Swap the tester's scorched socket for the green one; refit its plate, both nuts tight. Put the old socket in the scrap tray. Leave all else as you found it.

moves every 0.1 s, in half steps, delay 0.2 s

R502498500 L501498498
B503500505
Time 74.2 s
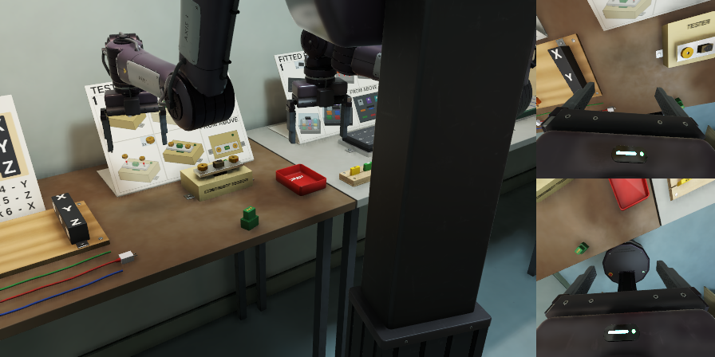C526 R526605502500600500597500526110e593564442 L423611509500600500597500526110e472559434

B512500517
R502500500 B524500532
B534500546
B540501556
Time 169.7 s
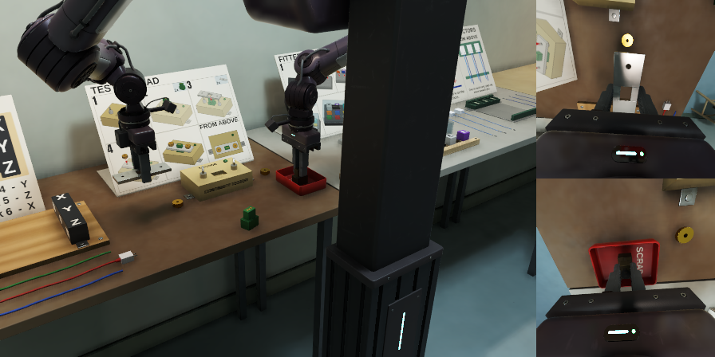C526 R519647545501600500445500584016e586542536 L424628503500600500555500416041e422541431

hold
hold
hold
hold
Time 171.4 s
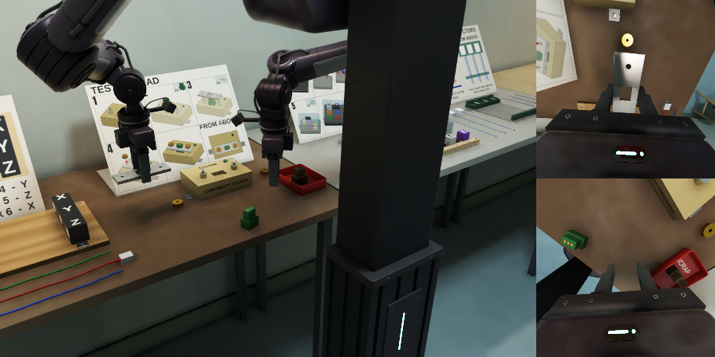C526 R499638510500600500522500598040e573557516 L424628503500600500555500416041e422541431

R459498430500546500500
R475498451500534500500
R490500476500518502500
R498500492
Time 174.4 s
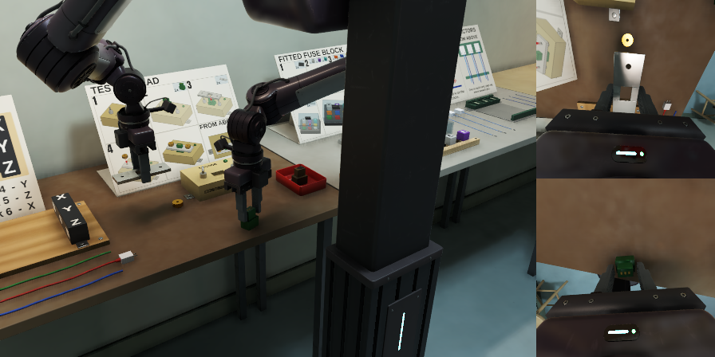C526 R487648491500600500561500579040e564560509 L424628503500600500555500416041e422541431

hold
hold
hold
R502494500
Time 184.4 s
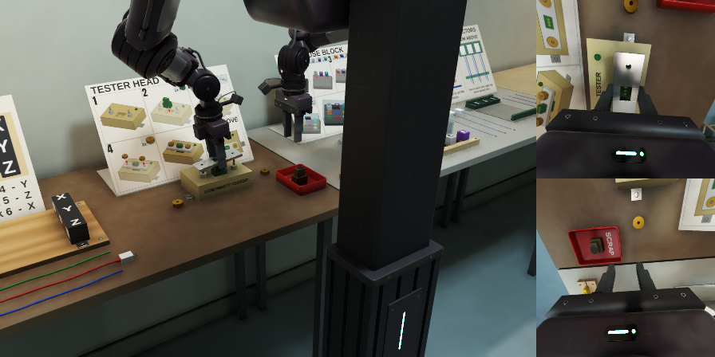C526 R515628563500600500445500584038e583542537 L465637540509599506555500416041e445545464

L502500500497500505500
L500502498494502510500
L499502496495500512500
L499500496494500510500
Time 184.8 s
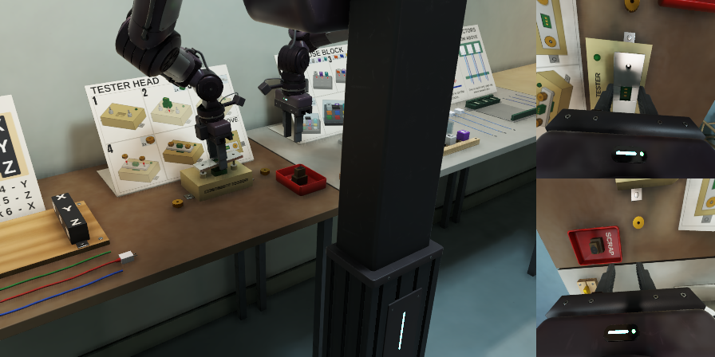C526 R515628563500600500445500584038e583542537 L465638541505600503555500416041e448544467

L499498496
hold
L499498496
hold
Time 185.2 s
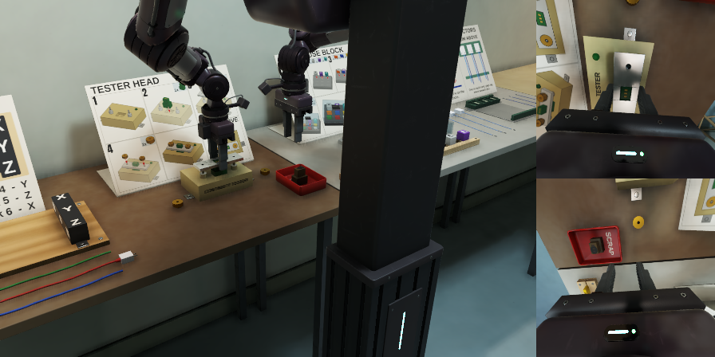C526 R515628563500600500445500584038e583542537 L465638541500600500555500416041e449543469

hold
hold
L499500496
L499504496
L499508496
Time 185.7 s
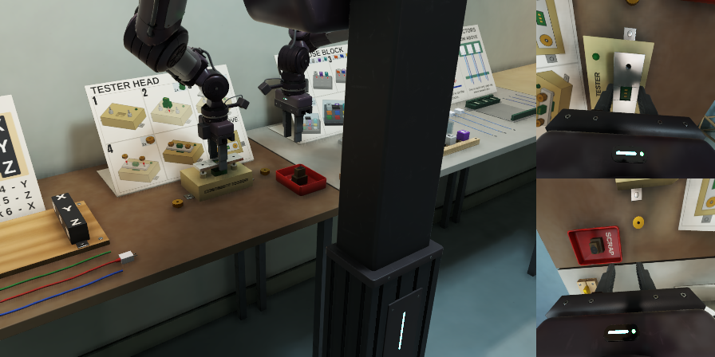C526 R515628563500600500445500584038e583542537 L465639541500600500555500416041e449543469

L499508496
L501504496
L501502496
hold
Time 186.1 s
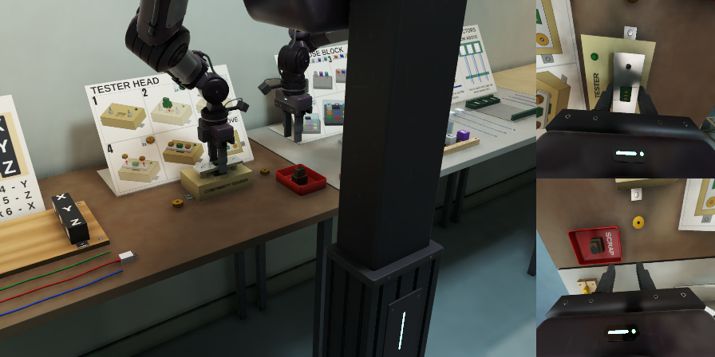C526 R515628563500600500445500584038e583542537 L465641540500600500555500416041e450543469

L501498496
L501498498
L500498500
L498498500
L498498499
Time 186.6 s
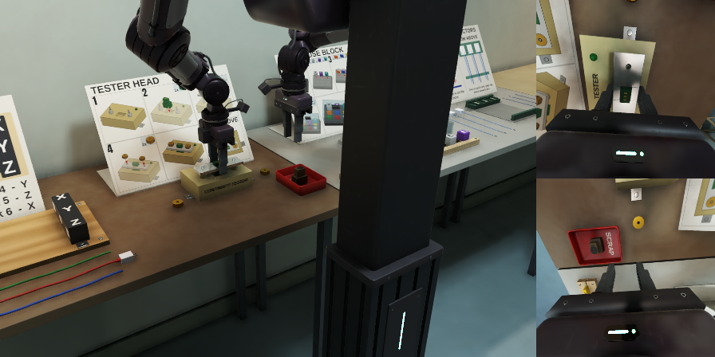C526 R515628563500600500445500584038e583542537 L465641540500600500555500416041e451543470

L499500496
L499504496
L499508494
L499506496
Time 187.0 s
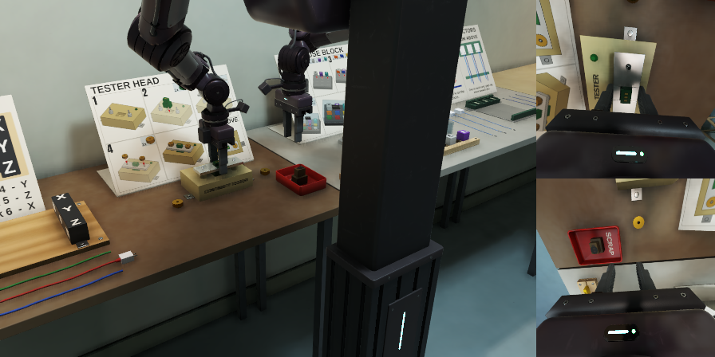C526 R515628563500600500445500584038e583542537 L465642541500600500555500416041e451543470

L501504496
hold
hold
hold
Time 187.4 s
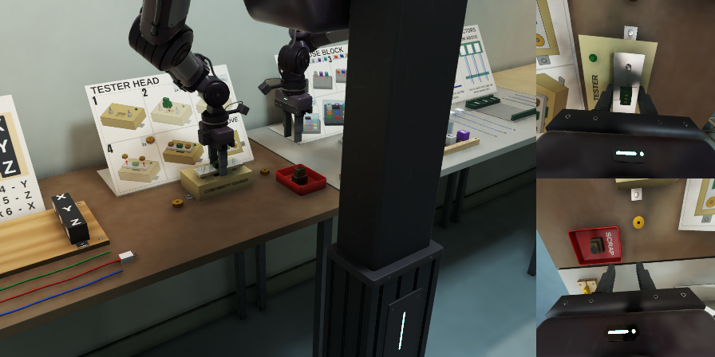C526 R515628563500600500445500584038e583542537 L465643541500600500555500416041e451543470

L500498498
hold
hold
hold
L499498496
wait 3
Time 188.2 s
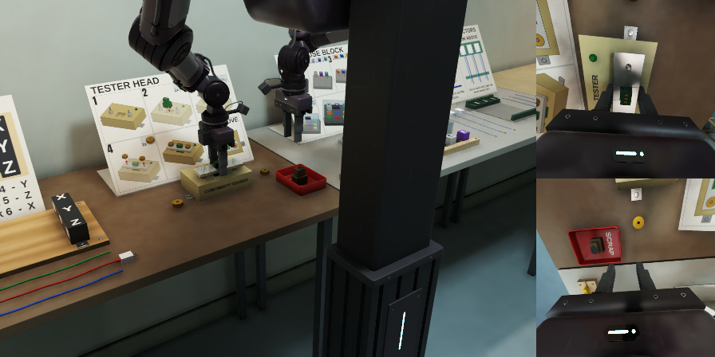C526 R515628563500600500445500584038e583542537 L465643541500600500555500416041e451543470

L499498496500500500510
L499498496500500500509
hold
hold
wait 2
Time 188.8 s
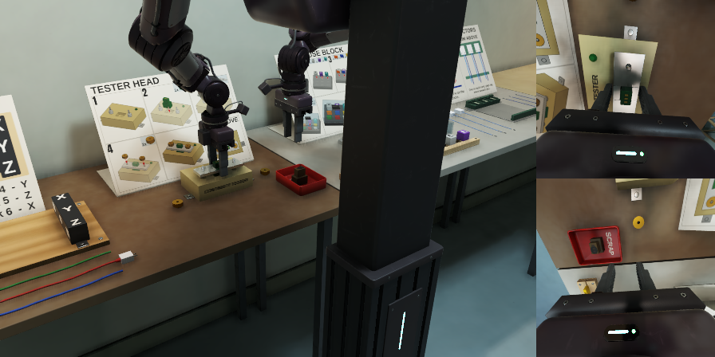C526 R515628563500600500445500584038e583542537 L465643541500600500555500416051e451543470

L501494498
L501480496
L499464494500498500500
L496446491500494500500
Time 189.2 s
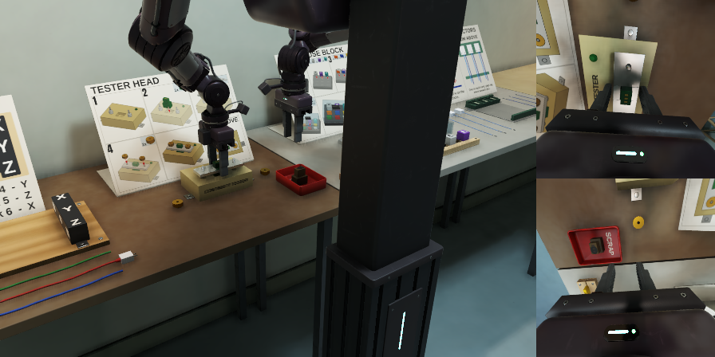C526 R515628563500600500445500584038e583542537 L465641541500600500555500416050e450543470

L493438487500484500500
L477460473500456500500
L465486459500430500500
L459498453500418500500
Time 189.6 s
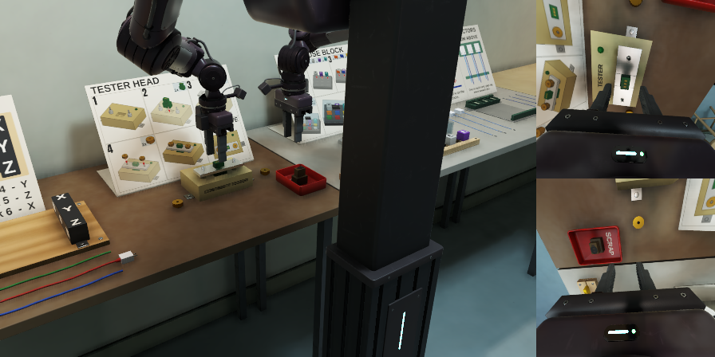C526 R515628563500600500445500584038e583542537 L462630538500600500568500427050e446545464

L459498453500416500500
L459500453500418500500
L459500453500418500500
L459500453500418498500
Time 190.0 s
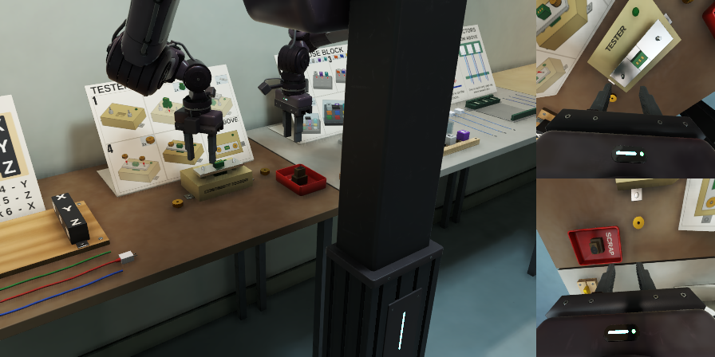C526 R515628563500600500445500584038e583542537 L453630528500600501598500481050e445552451

L462500456500418498500
L462504458498418500500
L468514463498426500500
L479538472500452500500
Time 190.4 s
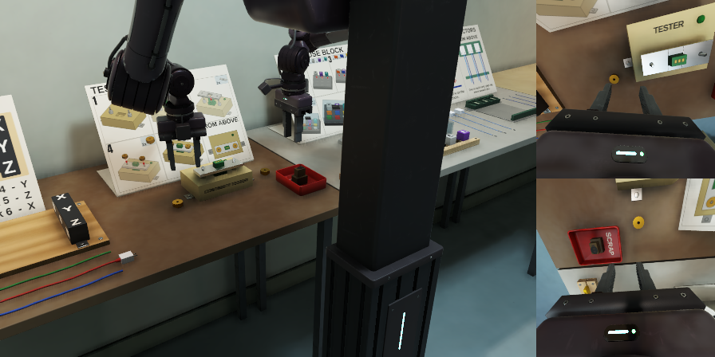C526 R515628563500600500445500584038e583542537 L445630519500600500590500543050e448557441

L485558483500480502500
L494558491500494502500
L497544497
L500520498
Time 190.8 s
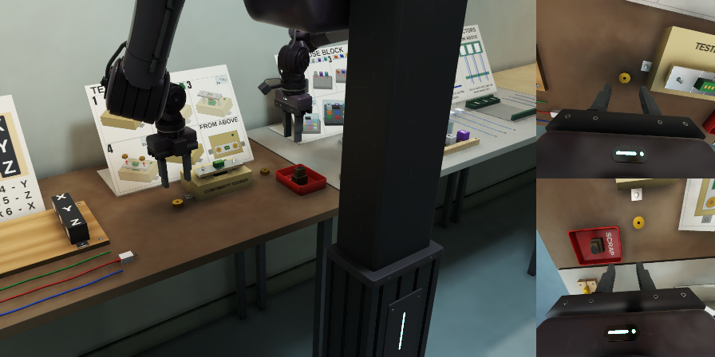C526 R515628563500600500445500584038e583542537 L441641515500600499578500562050e447557436

L501504498
hold
L501498498
hold
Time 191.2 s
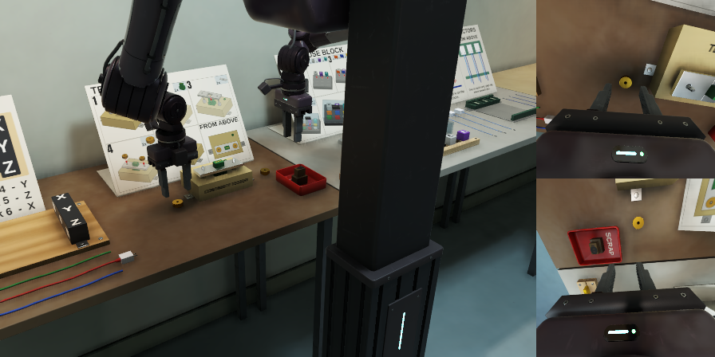C526 R515628563500600500445500584038e583542537 L441644515500600500578500562050e446557436

hold
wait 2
L500510498500500500488
L498522499
L498530499
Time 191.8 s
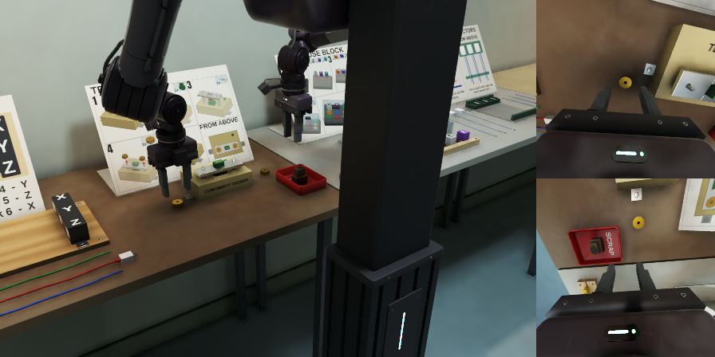C526 R515628563500600500445500584038e583542537 L441645515500600500578500562050e446557437

L500532500
L500530500
L501524498
L501512498
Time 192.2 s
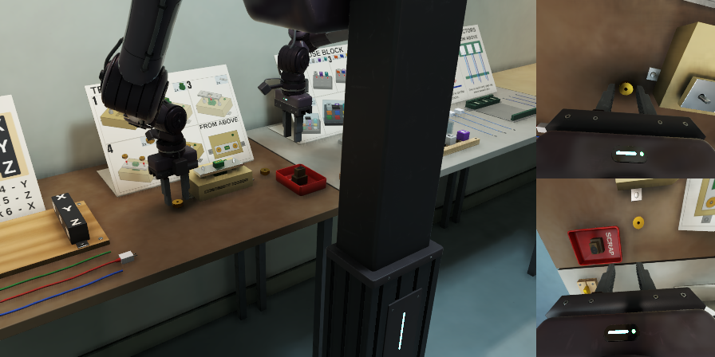C526 R515628563500600500445500584038e583542537 L440652515500600499578500562038e446556439

hold
L500498498
hold
L499500496500500500477
hold
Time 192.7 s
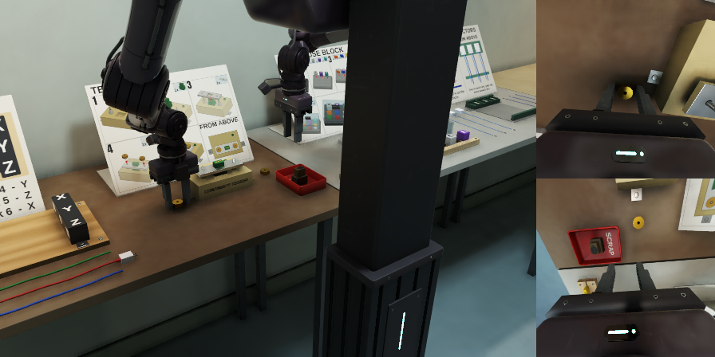C526 R515628563500600500445500584038e583542537 L441654515500600500578500562038e446556440

hold
hold
hold
hold
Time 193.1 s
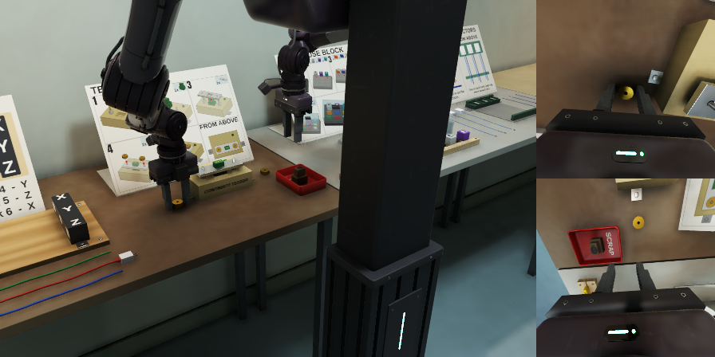C526 R515628563500600500445500584038e583542537 L440654515500600500578500562030e446556440

hold
hold
L501494498
L501478498502490500500
L501458498502478500500
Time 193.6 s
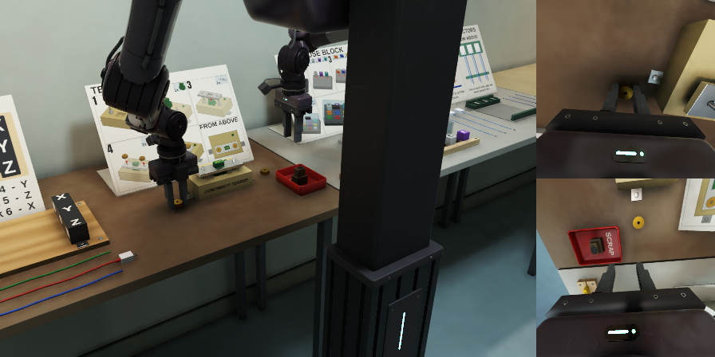C526 R515628563500600500445500584038e583542537 L441654515500600500578500562024e446556440

L502436500500468500500e512508489
L502422501500460500500
L506418507500454500500
L514426515498450499500
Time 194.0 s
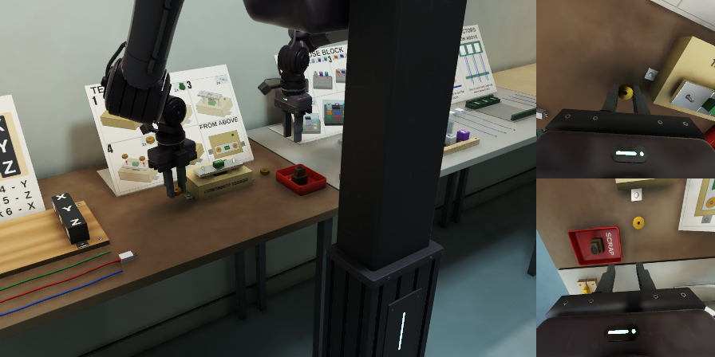C526 R515628563500600500445500584038e583542537 L441641515500600501562499578024e449558435

L533450539498442499500
L552478565498434500500
L558492574500436502500
L554500565502446501500
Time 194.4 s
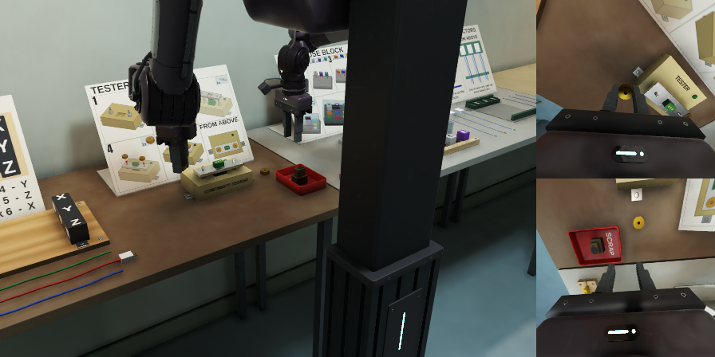C526 R515628563500600500445500584038e583542537 L447630524500600499523500597024e460560441

L535512541502466500500
L515520519502484500500
L503514503
hold
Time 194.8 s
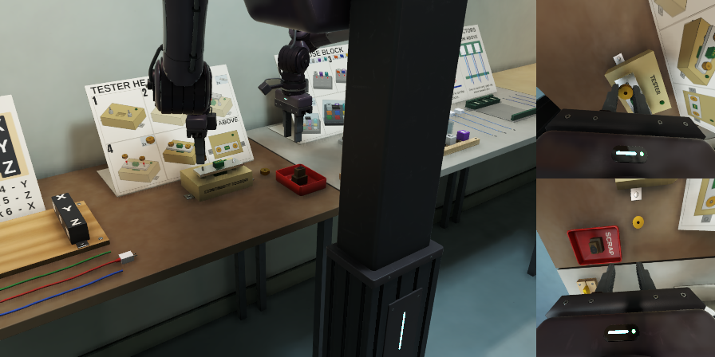C526 R515628563500600500445500584038e583542537 L455633534500600500494500600024e462559448

hold
L501500498
hold
hold
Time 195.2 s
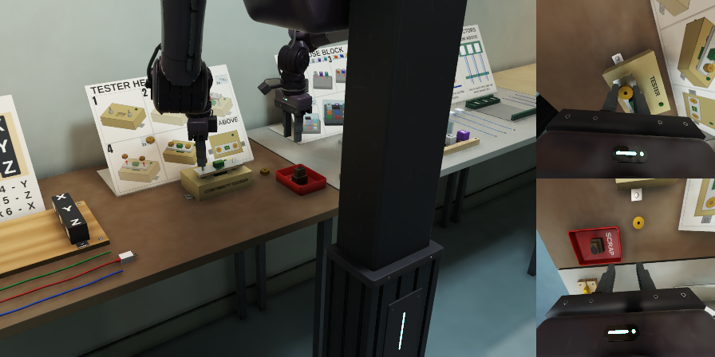C526 R515628563500600500445500584038e583542537 L455634534500600500494500600024e462559448

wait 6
L499502496
L499508496
L499510496
L500508498
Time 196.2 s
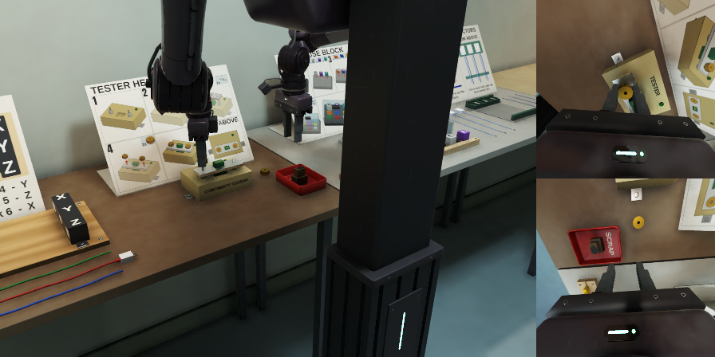C526 R515628563500600500445500584038e583542537 L455634534500600500494500600024e462559448

L500508498
L499508496
hold
hold
